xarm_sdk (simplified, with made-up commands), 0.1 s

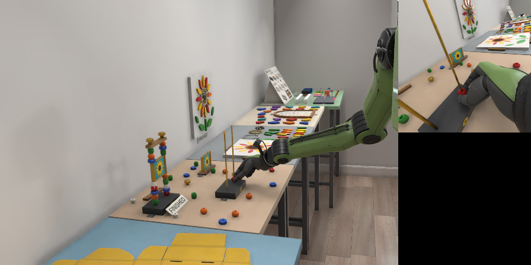R 509 -577 37, 72 10 -69, 14 -99 1, 7, tips 16 32 124, 15 63 126, 7 45 63, -10 44 56. Base. Camera 401 894 554, 15 -96 -22, -99 -14 -6
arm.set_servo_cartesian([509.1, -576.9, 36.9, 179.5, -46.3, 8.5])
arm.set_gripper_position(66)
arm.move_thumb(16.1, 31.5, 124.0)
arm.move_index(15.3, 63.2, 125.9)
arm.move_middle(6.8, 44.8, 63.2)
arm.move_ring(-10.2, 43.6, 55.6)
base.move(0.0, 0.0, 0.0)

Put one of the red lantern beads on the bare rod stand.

arm.set_servo_cartesian([509.2, -577.1, 37.1, 179.6, -46.2, 8.2])
arm.set_gripper_position(0)
arm.move_thumb(16.1, 33.9, 123.5)
arm.move_index(15.8, 60.9, 125.5)
arm.move_middle(6.8, 44.8, 63.9)
arm.move_ring(-10.2, 43.1, 56.0)
